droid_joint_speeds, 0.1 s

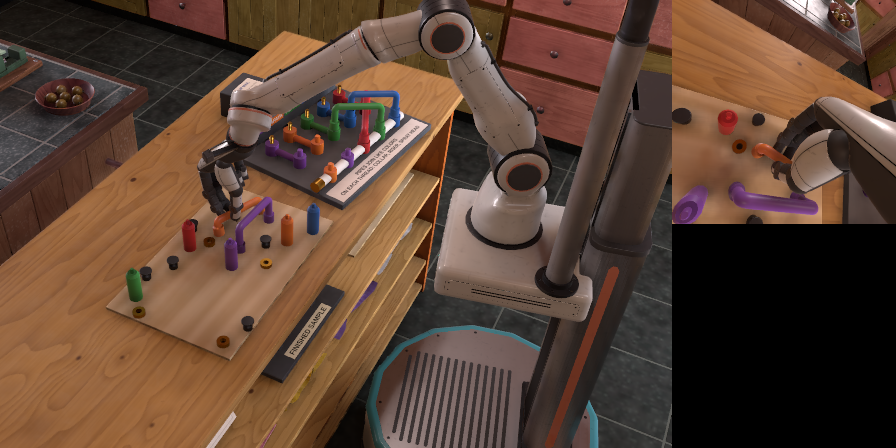R joints -14 27 98 -35 49 47, 660 119 49, -24 15 -96, 82 -51 -28, 11, tips 21 50 175, 33 83 178, 9 82 177, -14 57 90, -30 56 81. Torso joints 512. Base. Camera 160 1437 1234, 15 -74 -65, -97 -23 5

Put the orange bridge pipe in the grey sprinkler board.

[0.02, -0.15, -0.03, 0.02, 0.19, -0.17, 1.00, 0.000, 0.000, 0.000, 0.000, 0.000, 0.000, 0.000, 0.000, 0.000, 0.001, -0.004, -0.012, 0.000, 0.000, 0.000, 0.000, 0.000, 0.000, 0.00]
